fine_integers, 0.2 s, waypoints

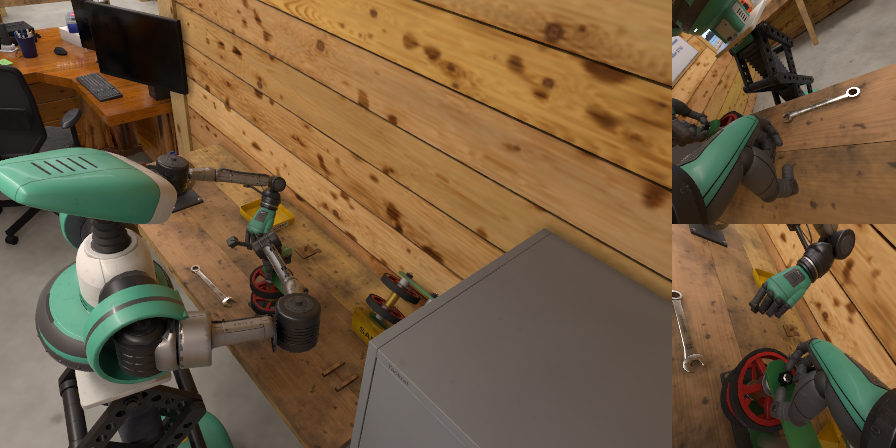R 430 124 175, -1 -1 -100, 62 78 -1, 15, tips 17 26 106, 17 68 107, 6 44 70, -10 41 62, -22 39 56. L 456 317 122, 0 1 -100, 81 58 0, 17, tips 17 -24 107, 17 -70 108, 7 -43 74, -10 -40 66, -21 -39 60. Base. Camera 6 -877 1218, 42 67 -62, 87 -49 7
43030,12367,17469,-10387,-29636,226,1453,1717,2603,10633,1723,6757,10721,646,4356,6976,-1014,4060,6210,-2156,3948,5569,45556,31749,12204,-14338,-27887,-102,1716,1731,-2445,10697,1688,-6982,10769,661,-4341,7378,-981,-4035,6609,-2143,-3899,5958,0,0,0

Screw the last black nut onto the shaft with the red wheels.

43115,12524,17428,-4968,-30937,63,1461,1700,2636,10640,1728,6761,10701,648,4356,6930,-1025,4071,6221,-2134,3968,5628,45571,31801,12186,-14336,-27887,-94,1719,1725,-2456,10696,1683,-6953,10721,662,-4419,7312,-991,-4086,6552,-2128,-3904,5901,2,-3,2
